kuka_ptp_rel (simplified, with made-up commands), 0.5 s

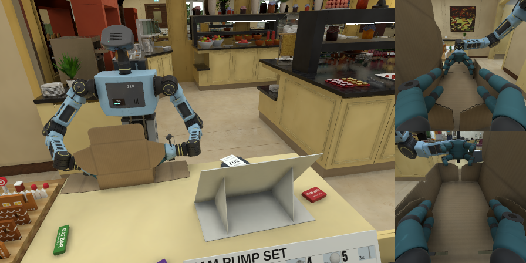R joints 25 39 -43 94 111 -64 9, 419 -36 843, -11 92 -37, 99 12 0, 102, tips 18 -59 132, 19 60 132, -19 61 132, -19 -60 132. L joints -9 27 4 106 113 -80 7, 391 136 903, 12 -99 -7, -99 -12 0, 65, tips 19 41 131, 19 -41 131, -19 -40 131, -19 41 131. Torso joints 662. Base. Camera 1369 351 1491, -90 2 -44, 4 100 -3

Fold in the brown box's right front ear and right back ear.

R: PTP_REL {A1 0.07, A2 0.01, A3 0.21, A4 -0.63, A5 0.29, A6 -0.45, A7 -0.52}
R: GRIP(49.3)
R: SET_thumb({thumb_x 0.0, thumb_y 26.6, thumb_z 2.9})
R: SET_index({index_x 0.0, index_y -39.9, index_z 1.7})
R: SET_middle({middle_x 0.0, middle_y -40.4, middle_z 0.7})
R: SET_ring({ring_x 0.0, ring_y 40.0, ring_z 0.7})
L: GRIP(65.2)
L: SET_ring({ring_x 0.0, ring_y -0.5, ring_z 1.0})
